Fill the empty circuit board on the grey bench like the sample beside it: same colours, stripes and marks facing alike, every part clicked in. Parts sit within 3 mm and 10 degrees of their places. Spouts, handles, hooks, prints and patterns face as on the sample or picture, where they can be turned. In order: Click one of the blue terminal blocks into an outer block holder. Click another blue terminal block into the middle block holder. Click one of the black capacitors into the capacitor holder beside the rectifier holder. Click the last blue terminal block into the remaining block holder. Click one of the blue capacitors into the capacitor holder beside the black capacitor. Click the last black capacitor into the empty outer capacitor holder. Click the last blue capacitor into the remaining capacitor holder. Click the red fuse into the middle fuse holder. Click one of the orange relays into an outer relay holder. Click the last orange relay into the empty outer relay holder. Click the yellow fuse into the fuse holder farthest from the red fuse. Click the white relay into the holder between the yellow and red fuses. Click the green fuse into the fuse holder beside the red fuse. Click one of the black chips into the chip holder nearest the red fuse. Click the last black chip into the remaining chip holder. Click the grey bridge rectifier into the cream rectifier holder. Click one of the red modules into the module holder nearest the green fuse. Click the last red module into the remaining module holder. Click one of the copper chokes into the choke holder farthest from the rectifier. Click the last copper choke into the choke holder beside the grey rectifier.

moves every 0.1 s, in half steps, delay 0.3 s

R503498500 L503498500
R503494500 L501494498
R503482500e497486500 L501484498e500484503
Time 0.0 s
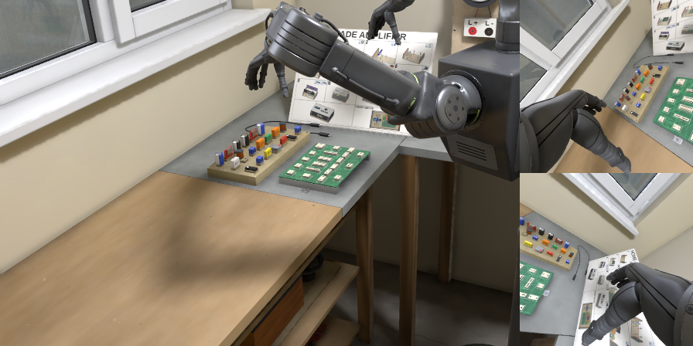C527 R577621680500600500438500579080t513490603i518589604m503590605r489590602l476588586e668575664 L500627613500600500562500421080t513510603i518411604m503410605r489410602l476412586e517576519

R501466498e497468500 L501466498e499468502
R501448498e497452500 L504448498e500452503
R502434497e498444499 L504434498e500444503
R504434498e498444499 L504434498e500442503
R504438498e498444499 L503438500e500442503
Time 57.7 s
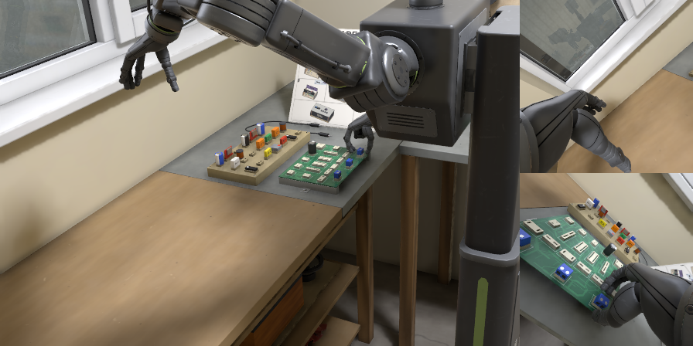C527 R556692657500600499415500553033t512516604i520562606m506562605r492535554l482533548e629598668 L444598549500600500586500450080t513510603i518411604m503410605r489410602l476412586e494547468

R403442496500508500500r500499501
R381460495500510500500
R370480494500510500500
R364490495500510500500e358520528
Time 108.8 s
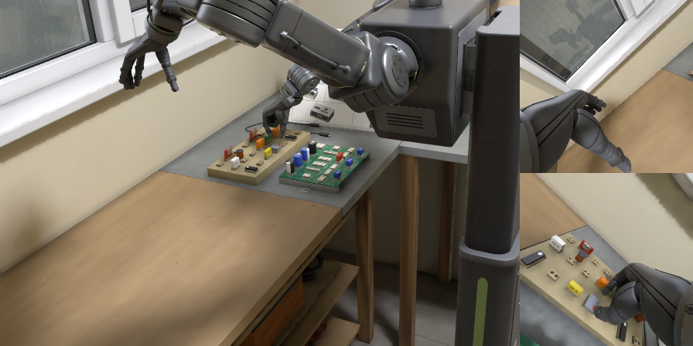C527 R497681672501600499414501550012t512522604i513556605m505537563r492534555l482533550e584600673 L444598549500600500586500450080t513510603i518411604m503410605r489410602l476412586e494547468

hold
hold
hold
hold
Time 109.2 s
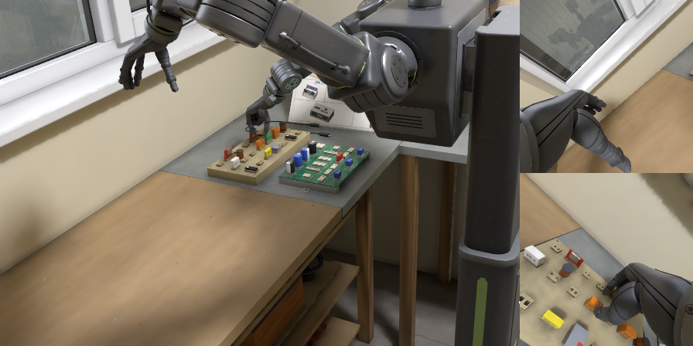C527 R487681678501600499414501551012t512522604i513556605m505537563r492534555l482533550e574601670 L444598549500600500586500450080t513510603i518411604m503410605r489410602l476412586e494547468

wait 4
R504498501
hold
hold
hold
R501508498
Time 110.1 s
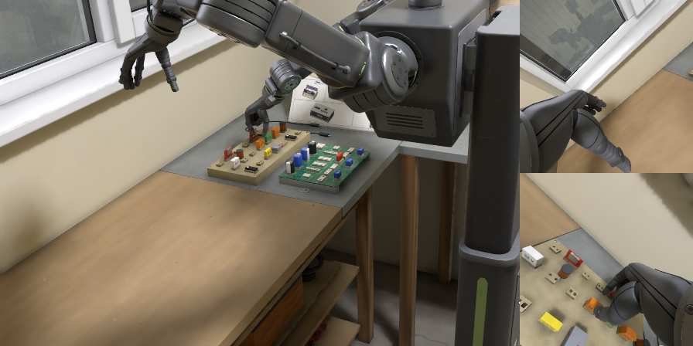C527 R486682678500600500414501551012t512522604i513556605m505537563r492534555l482533550e573602670 L444598549500600500586500450080t513510603i518411604m503410605r489410602l476412586e494547468

R502518497e489506495
R502528497
R501530498
R501528498
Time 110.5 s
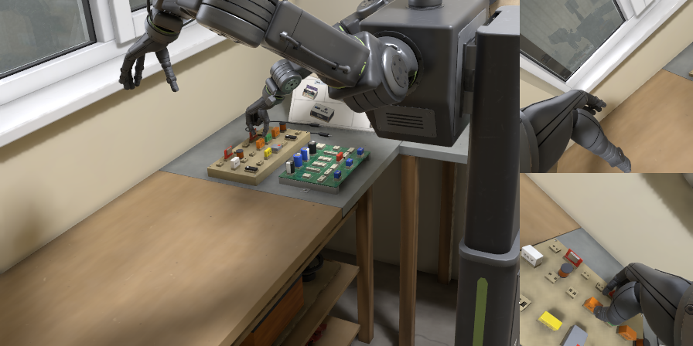C527 R486682678500600500414500551012t512522604i513556605m505537563r492534555l482533550e573602670 L444598549500600500586500450080t513510603i518411604m503410605r489410602l476412586e494547468

R501522498
hold
R503506500
hold
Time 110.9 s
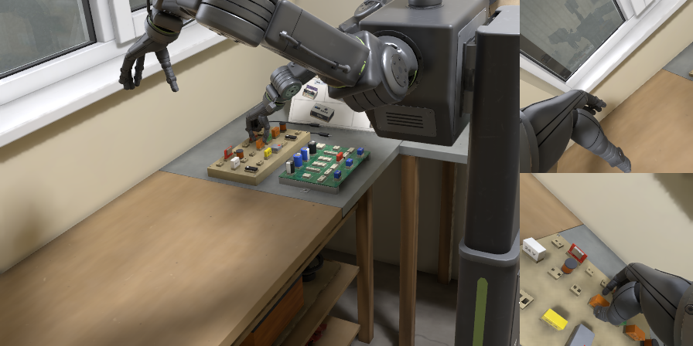C527 R486687678501600500414501551012t512522604i513556605m505537563r492534555l482533550e572604669 L444598549500600500586500450080t513510603i518411604m503410605r489410602l476412586e494547468

hold
Rt500502500i500497500
Rt500505500i500495500
hold
Rt500504500i501495500
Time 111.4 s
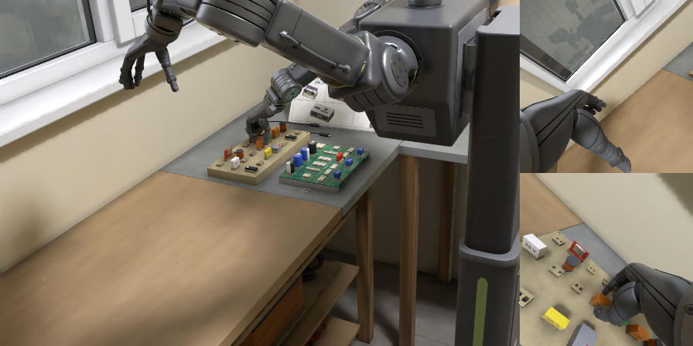C527 R486688678501600500414501551012t512522604i513556605m505537563r492534555l482533550e571605669 L444598549500600500586500450080t513510603i518411604m503410605r489410602l476412586e494547468

Rt500504500i501495500
Rt500504500i501495500
Rt500501500i500498500
Rt501505498i501494497m500500499l501500499
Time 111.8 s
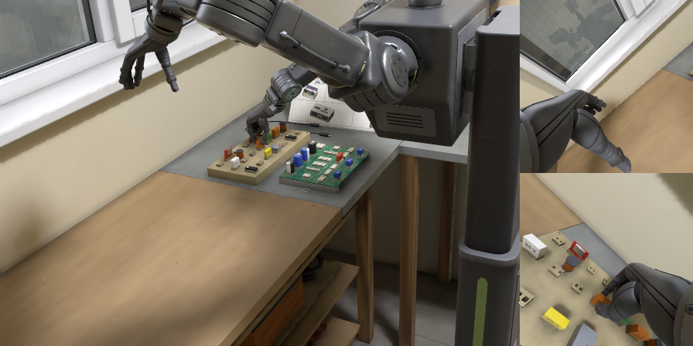C527 R486688678501600500414501551004t513527604i513551606m505537562r492534555l482533550e571605669 L444598549500600500586500450080t513510603i518411604m503410605r489410602l476412586e494547468

Rt501509497i501490496m500500497r500500498l501500498
Rt501512496i502488495
R501496498i502489496m500500497r500500497l500500498
R501482498m500500497l500500498
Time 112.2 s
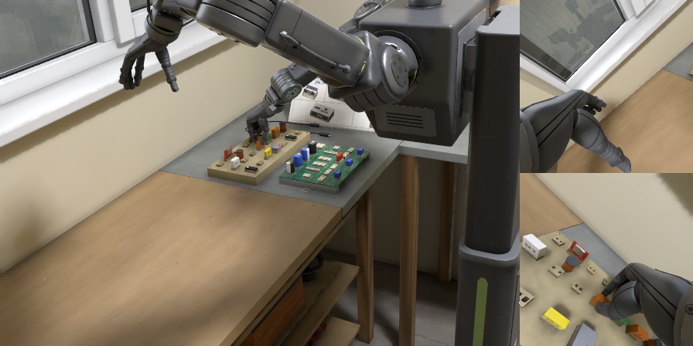C527 R486688678500600500414501551002t513528604i514549605m505537562r492534555l482533550e571605669 L444598549500600500586500450080t513510603i518411604m503410605r489410602l476412586e494547468

R506466495r500500498
R522446472m500500497r500500498l501500498
R543436445
R566446417m500500497r500500498l500500498e558472521
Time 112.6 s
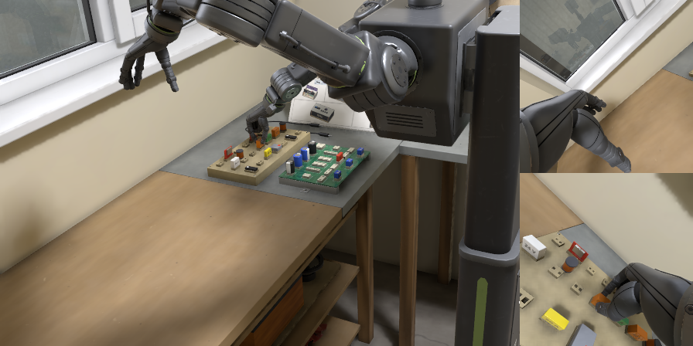C527 R486687678500600500414500551002t513528604i514548605m506537558r492534552l482533547e571604669 L444598549500600500586500450080t513510603i518411604m503410605r489410602l476412586e494547468

R582466396e555486516
R591484383m500500498r500500498l500500498e552498512
R593494377e546510508
R596498377e537516504
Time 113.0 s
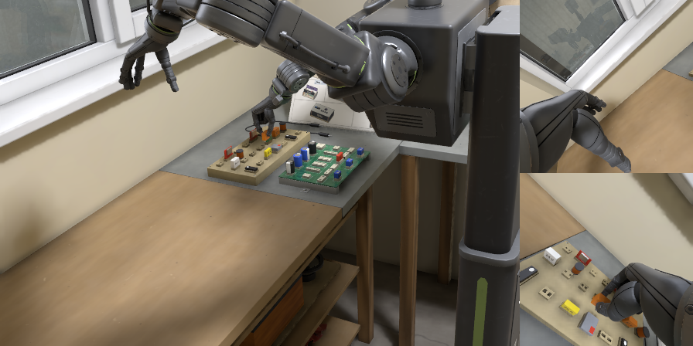C527 R493679669500600500414500551002t513528604i514548605m506537555r492534550l482533545e578600672 L444598549500600500586500450080t513510603i518411604m503410605r489410602l476412586e494547467

R596500377m500501499r499501499l500501499e526518501
R597500375e516522499
R596504377e503528495
R590522382
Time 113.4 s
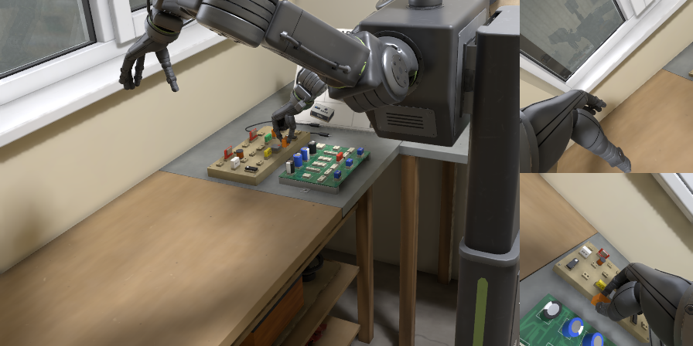C527 R507678650500600500414500551002t513528604i514548605m506537554r492534548l482533544e586601673 L444598549500600500586500450080t513510603i518411604m503410605r489410602l476412586e494547468

R581540395t502511496r500501499l500501500
R557550425
R536550455
R518534478
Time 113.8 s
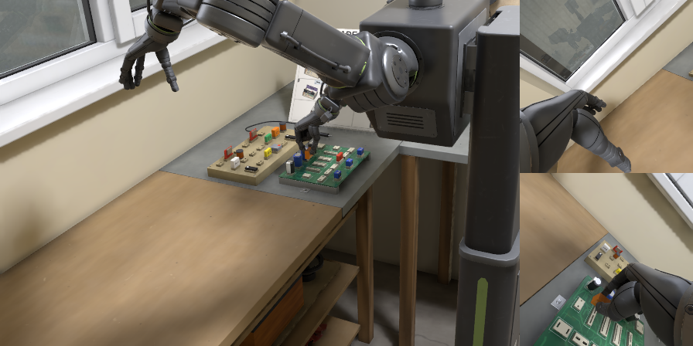C527 R521679631500600500414500551002t513528604i514548605m506538553r491534548l482534543e588605673 L444598549500600500586500450080t513510603i518411604m503410605r489410602l476412586e494547468

R509520491
R504508498500502500500
R503502500
hold
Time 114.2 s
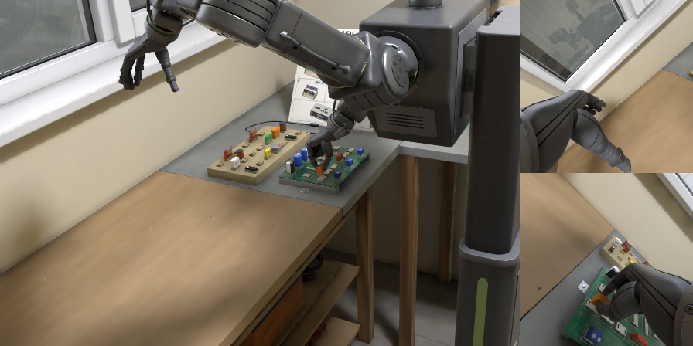C527 R527686624500600500414500551002t513528604i514548605m506538553r491535547l482535543e586613671 L444598549500600500586500450080t513510603i518411604m503410605r489410602l476412586e494547468

R501498498
Rt502511497m499499501r500501500
Rm499500503
hold
Rm500500503
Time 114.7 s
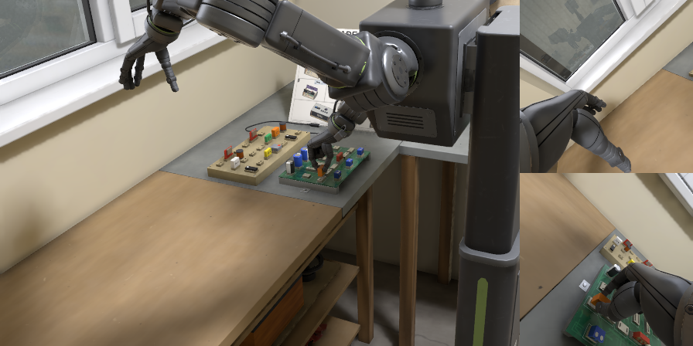C527 R527687624500600500414500551002t513528604i514548605m506538553r491535547l482535543e586614670 L444598549500600500586500450080t513510603i518411604m503410605r489410602l476412586e494547468

Rm500500503
hold
Rm500500503
Rm500500503
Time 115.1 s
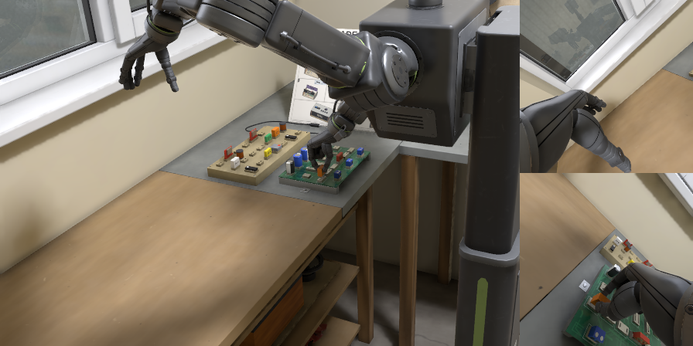C527 R527687624500600500414500551002t513528604i514548605m505537556r492536547l482535543e585614670 L444598549500600500586500450080t513510603i518411604m503410605r489410602l476412586e494547468

hold
hold
R502502501m500498504
R502504501501500498500
R502506501m500498504
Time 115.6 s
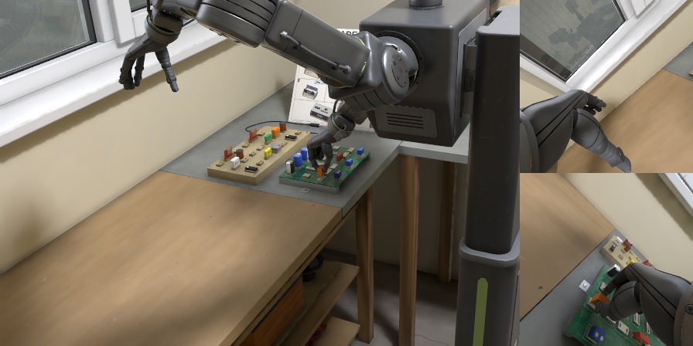C527 R527687624500600500414500551002t513528604i514548605m505537560r492536547l482535543e585614670 L444598549500600500586500450080t513510603i518411604m503410605r489410602l476412586e494547468

R502508501m500499504
R503510500m500499504
R503510500m500499504
hold
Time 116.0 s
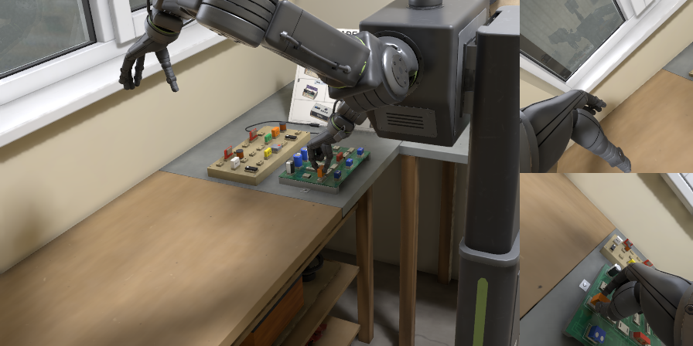C527 R527688624501600500414501551001t513528604i514548605m505535565r492536547l482535543e585614670 L444598549500600500586500450080t513510603i518411604m503410605r489410602l476412586e494547468

hold
hold
R502504501m500497502
Rm500502507
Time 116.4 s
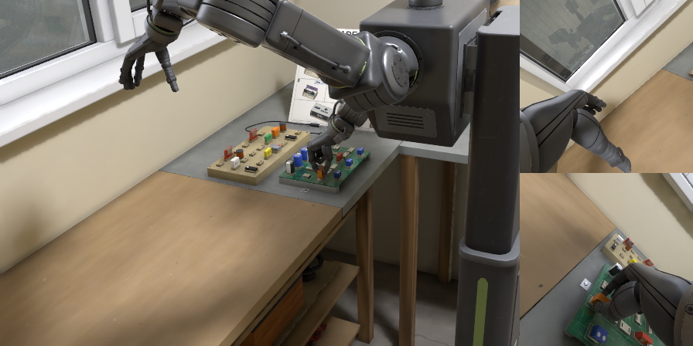C527 R527689624501600501414501551000t513529604i514548605m505534569r492536547l482535543e585614670 L444598549500600500586500450080t513510603i518411604m503410605r489410602l476412586e494547468

Rm500503508
Rm500504508
Rm500502506
Rm500501505
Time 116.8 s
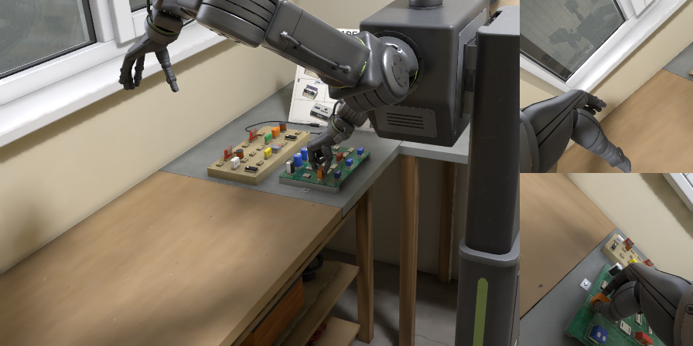C527 R527689624501600500414501551000t513529604i514548605m505534574r492536547l482535543e585614670 L444598549500600500586500450080t513510603i518411604m503410605r489410602l476412586e494547468

Rm499500504
Rm499500504
hold
hold
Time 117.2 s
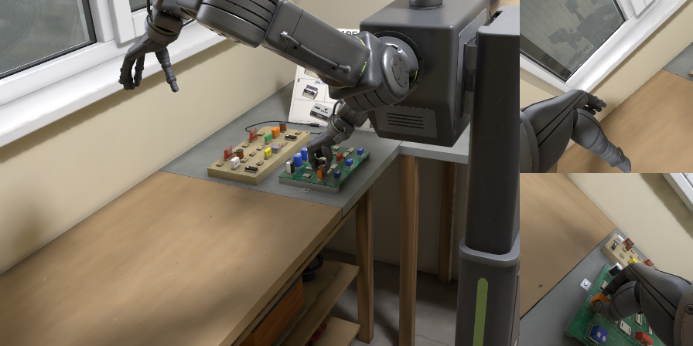C527 R527689624501600500414501551001t513529604i514548605m505536582r492536547l482535543e585614670 L444598549500600500586500450080t513510603i518411604m503410605r489410602l476412586e494547468

Rm500501504
Rm500501504
Rm500501504
Rm500501504
Rm500501504
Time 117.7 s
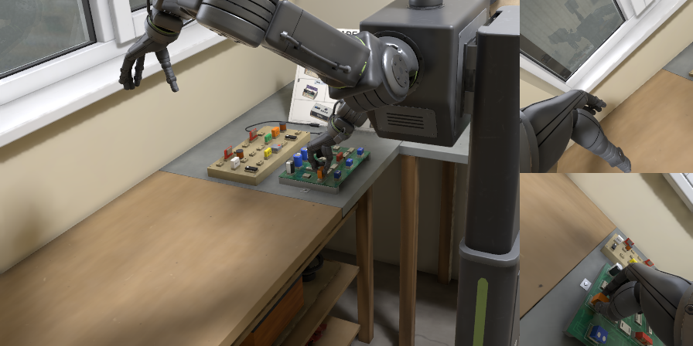C527 R527689624501600500414501551001t513528604i514548605m504537586r492536547l482535543e585614670 L444598549500600500586500450080t513510603i518411604m503410605r489410602l476412586e494547468

Rm500502504
hold
Rm500503505
hold
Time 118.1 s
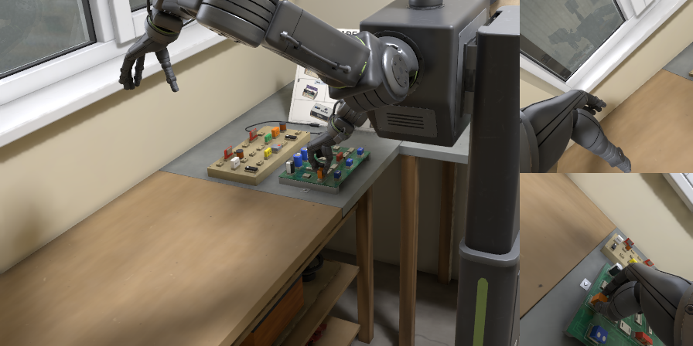C527 R527689624501600500414501551002t514528604i514548605m504538591r492536547l482535543e585614670 L444598549500600500586500450080t513510603i518411604m503410605r489410602l476412586e494547468

R503506500m500504505
Rm500506506
R501512498m500508506
R501518498m499509507e491506496
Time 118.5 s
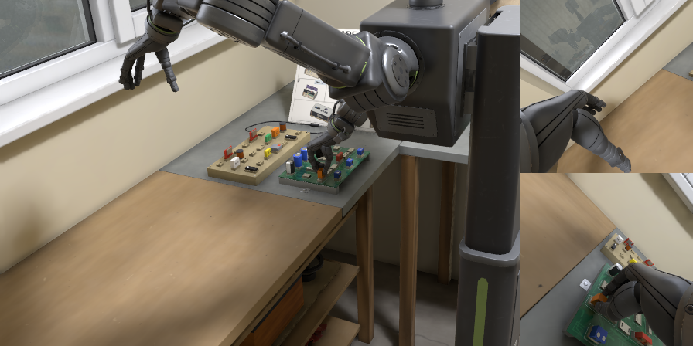C527 R527689624501600501414501551002t514528604i514548605m504537592r492536547l482535543e585614670 L444598549500600500586500450080t513510603i518411604m503410605r489410602l476412586e494547468

R503526500m499510507e491508496
R503530500500500500500
R504532501
R504530501
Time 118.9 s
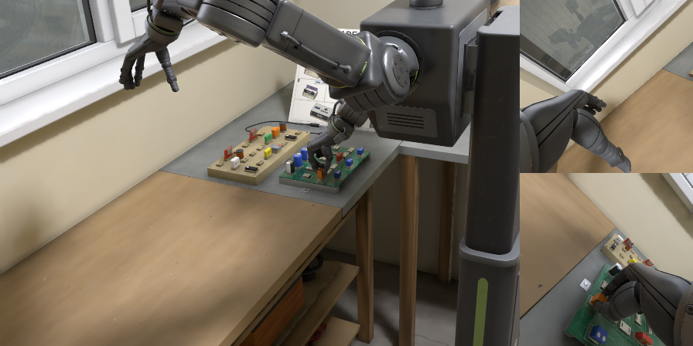C527 R527689624501600501414500552002t514528604i514548605m504537592r492536547l482535543e585614670 L444598549500600500586500450080t513510603i518411604m503410605r489410602l476412586e494547468

R503528500
R503526500m500501504
R503514500m500500504
R504502498m500500503
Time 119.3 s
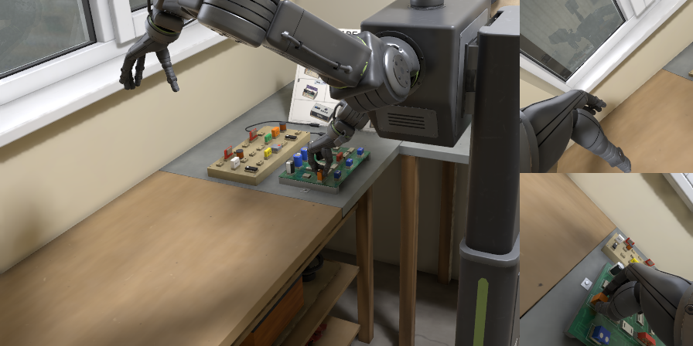C527 R527690624500600501414500551002t513529604i514548605m504538590r492536547l482535543e584615670 L444598549500600500586500450080t513510603i518411604m503410605r489410602l476412586e494547468

R504500498m500501504
Rm500502504
Rm500504505
hold
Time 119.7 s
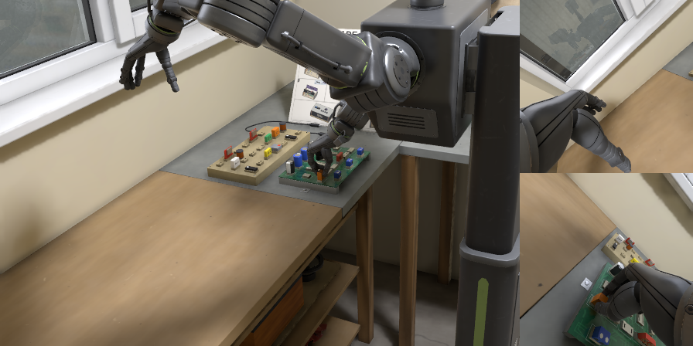C527 R527690624501600501414500551001t513528604i514548605m504537590r492536547l482535543e584615670 L444599549500600500586500450080t513510603i518411604m503410605r489410602l476412586e494547468

hold
hold
R503502500t501508497i501492497m500502502
R503500500t500503499i500497499m500501501
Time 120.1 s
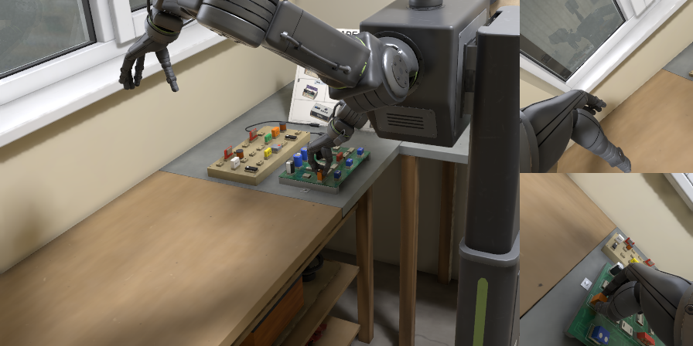C527 R527690624501600501414500551002t513528604i514548605m504537592r492536547l482535543e584615670 L444598549500600500586500450080t513510603i518411604m503410605r489410602l476412586e494547468

Rt500499500i500501500m500501500
R503496500t500499500i500501500m500499500
R503484500t500498500i500502500m500499500
R501470506t500498500i500502500m500499500
R488454531t500495500i499506500m500497490r500499502l500500501
R476448562m500497481r500498503l501498503e531446519
R464458594m500499481r500498505l500498504e541438521
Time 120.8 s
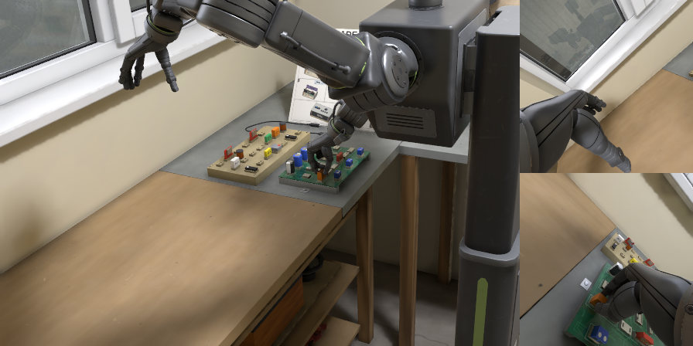C527 R527689624501600501414501552005t513526604i514551605m504537592r492536547l482535543e585615670 L444598549500600500586500450080t513510603i518411604m503410605r489410602l476412586e494547468

R454474614m501500485r500500504l500499502e540448516
R451490627499500502500m500502490r500500502l500500501e536460511
R448496630m500501495r500500502l500500501e526466508
R450498631t499500500m500500497e515472506
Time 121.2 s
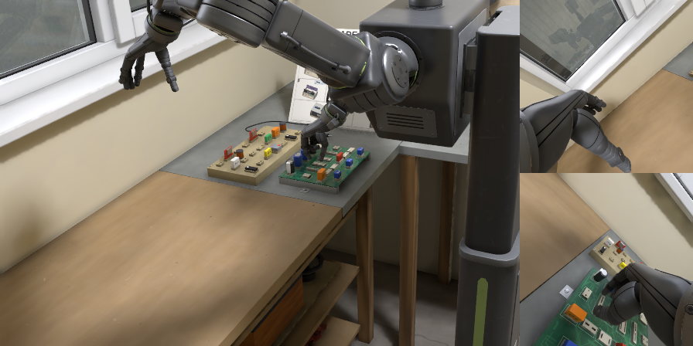C527 R523682634501600501414501551011t513522604i513556605m504535573r492534551l482533546e589608672 L444598549500600500586500450080t513510603i518411604m503410605r489410602l476412586e494547468

R450496631m501500498r500500502l500500501e502476504
R450496631r500500502l501500501e493478503
R449496633l501500501
R447498631m500500499l500500501
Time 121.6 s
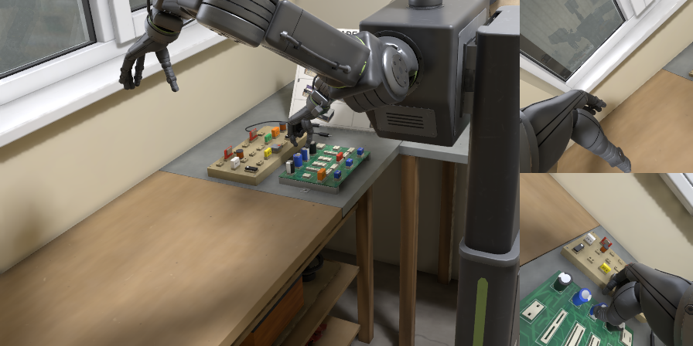C527 R515682654501600500414501551012t513522604i513556605m505536566r492534554l482533547e594602674 L444598549500600500586500450080t513510603i518411604m503410605r489410602l476412586e494547468

R448498630500498503500l500500502
R451498627m500500499
R454498619
R461498597e445492491
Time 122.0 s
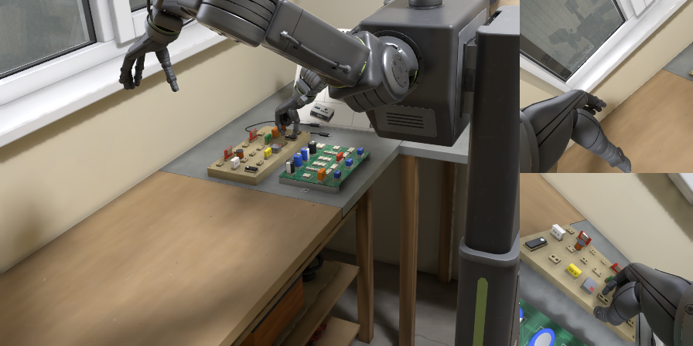C527 R507682676501600500414501551012t512522604i513556605m506536564r492534555l482533549e591599674 L444598549500600500586500450080t513510603i518411604m503410605r489410602l476412586e494547468

R472498571
R483498542
hold
hold
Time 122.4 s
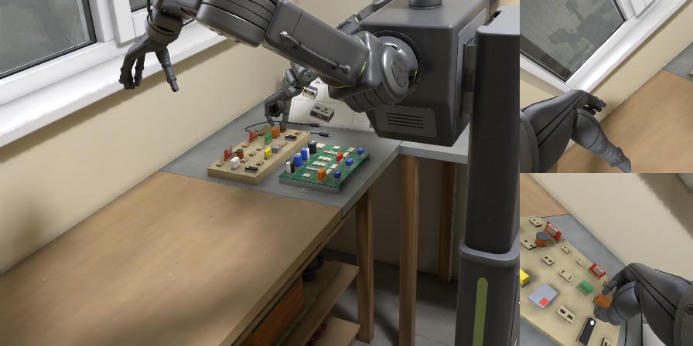C527 R500682694500600499414501550012t512522604i513556605m506536563r492534555l482533550e584598673 L444598549500600500586500450080t513510603i518411604m503410605r489410602l476412586e494547468

hold
hold
hold
R502508497
R502518497
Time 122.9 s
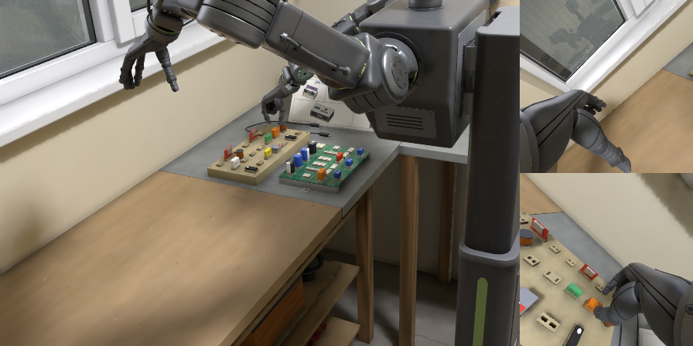C527 R498682698500600500414500550012t512522604i513556605m506536563r492534555l482533550e580597673 L444598549500600500586500450080t513510603i518411604m503410605r489410602l476412586e494548468

R502528497
R502532497
R503528500
R501522498
hold
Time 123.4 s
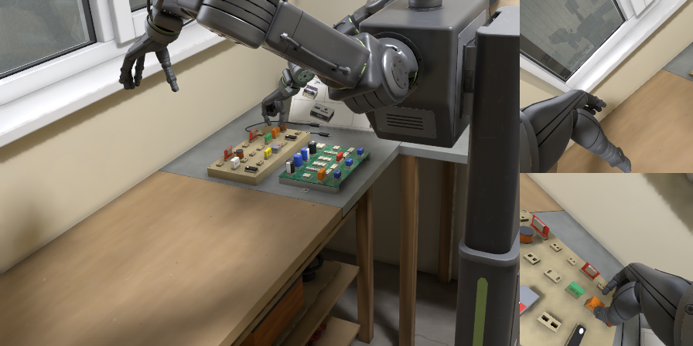C527 R498684697500600500414500550012t512522604i513556605m506536563r492534555l482533550e580598673 L444598549500600500586500450080t513510603i518411604m503410605r489410602l476412586e494548468

hold
hold
hold
Rt500502500i499497500
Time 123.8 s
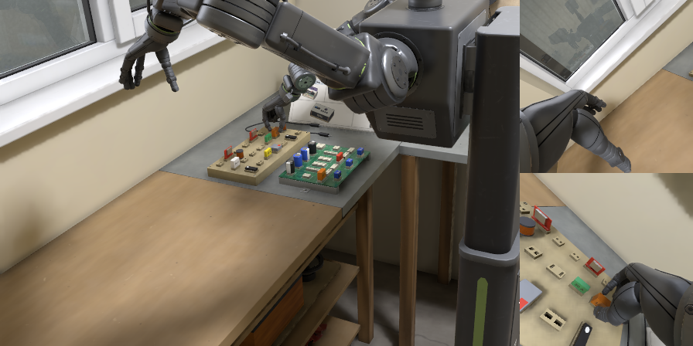C527 R498688697500600500414500550012t512522604i513556605m506536563r492534555l482533550e578601672 L444598549500600500586500450080t513510603i518411604m503410605r489410602l476412586e494548468

Rt500504500i500495500
Rt500504500i500495500
Rt500504500i501494500m500501499
Rt500503500i501495500
Rt500503500i501494500
